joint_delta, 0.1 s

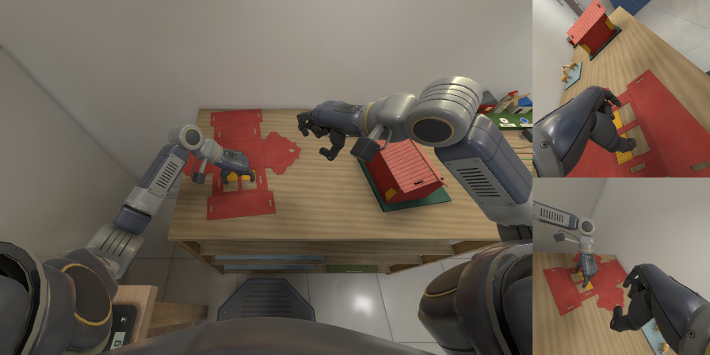R joints 60 68 -67 125 73 -73 18, 418 -105 1143, 12 19 -97, 74 64 22, 24, tips 16 19 108, 16 74 108, 6 43 73, -10 40 65, -21 39 59. L joints 38 37 -61 81 64 -81 -60, 471 90 897, 0 1 -100, -11 99 1, 47, tips 15 -4 124, 15 -90 125, 6 -43 74, -10 -40 66, -21 -39 60. Torso joints 662. Base. Head 0 58. Camera 103 -1 1509, 53 0 -85, 0 -100 0

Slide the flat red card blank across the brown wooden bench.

R655411472505619507250503t500498499i500503499m500500500r500500500l500500501 L499501500499500500500501t500501500i500499500m500500500r500500499l500500500 B500500500 E500500
